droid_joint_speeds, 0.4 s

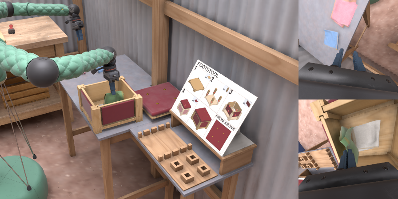R joints 110 74 -123 117 -100 84 45, 637 -507 183, 0 -21 -98, 4 98 -21, 2. L joints 62 62 -66 103 -82 76 45, 754 341 170, 0 -43 -90, -17 89 -42, 30. Torso joints 724. Base. Camera 44 -1941 1103, 42 74 -53, 87 -49 1

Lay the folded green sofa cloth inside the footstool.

[-0.04, 0.00, 0.03, -0.01, -0.02, -0.01, 0.00, 0.96, 0.00, 0.00, 0.00, 0.00, 0.00, 0.00, 0.00, 0.73, -0.003, 0.000, 0.000, 0.000]
